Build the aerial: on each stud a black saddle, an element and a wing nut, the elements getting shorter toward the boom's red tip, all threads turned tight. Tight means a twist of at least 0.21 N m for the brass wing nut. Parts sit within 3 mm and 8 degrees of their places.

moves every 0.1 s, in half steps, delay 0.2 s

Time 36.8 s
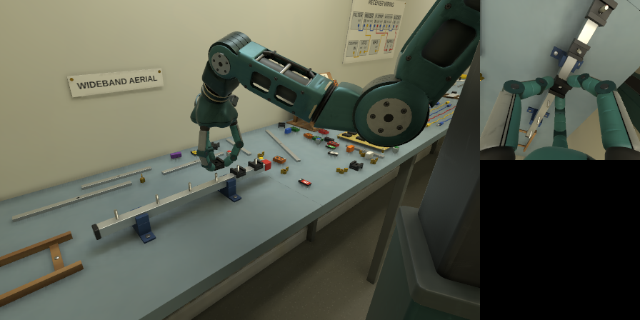C526 R487568386500600500561500421027t500480651i519511652m480512651e556526345

R500500500499500502500i485495494m515496494
Ri485495494m515496494
Ri485495494m515496494
Ri485495494m515496494
R500502500503498499500i485495494m515496494
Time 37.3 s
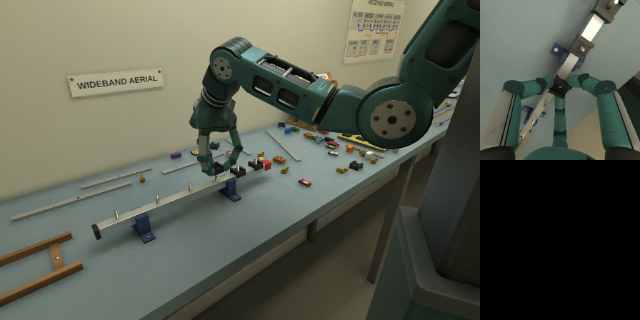C526 R487570385500600500564500423027t500480651i519511652m480512651e557526344

R500504500503498497500i485495494m515496494
R501508498503498497500i485495494m515496494
R501512498i485495494m515496494
R503514499i485495493m515496494
R502512501i485495493m515496494
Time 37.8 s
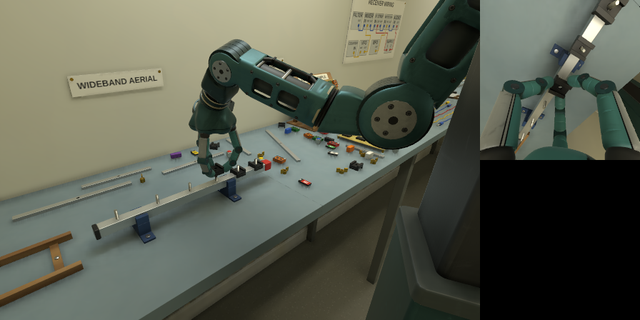C526 R487571385501600502565500424027t500480651i519511652m480512651e556526344

R499508502i485495493m515496494
R500506500i485495494m515496494
Ri485495494m515496494
Ri485495494m515496494
Ri485495494m515496494
